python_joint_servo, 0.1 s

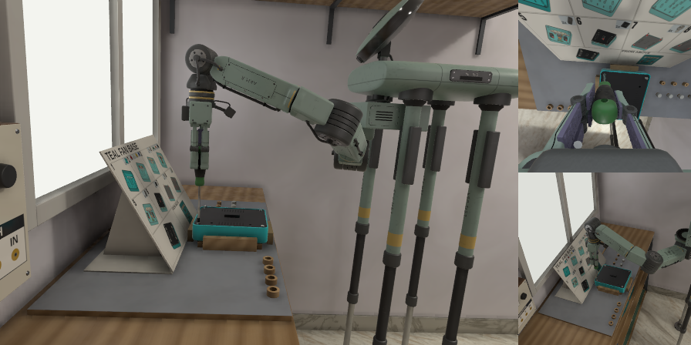R joints -71 107 72 79 76 110 164, 704 272 1001, 0 0 -100, 6 -100 0, 31. Torso joints 585. Base. Camera 600 1152 1144, -5 -98 -19, -100 5 6
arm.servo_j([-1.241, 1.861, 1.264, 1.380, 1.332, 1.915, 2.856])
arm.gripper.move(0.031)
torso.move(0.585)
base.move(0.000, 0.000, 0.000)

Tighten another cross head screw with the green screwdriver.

arm.servo_j([-1.238, 1.864, 1.268, 1.377, 1.330, 1.913, 2.812])
arm.gripper.move(0.023)
